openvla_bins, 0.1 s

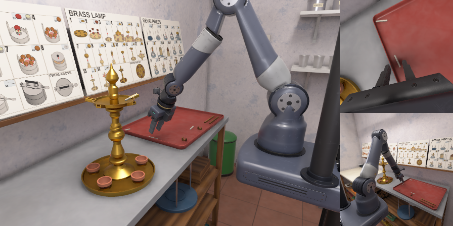R -63 67 989, -33 77 54, 65 -23 73, 34. Base. Camera 427, 0 -95 -31

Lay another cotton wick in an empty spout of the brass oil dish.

128 128 128 128 128 128 38 128 128 128
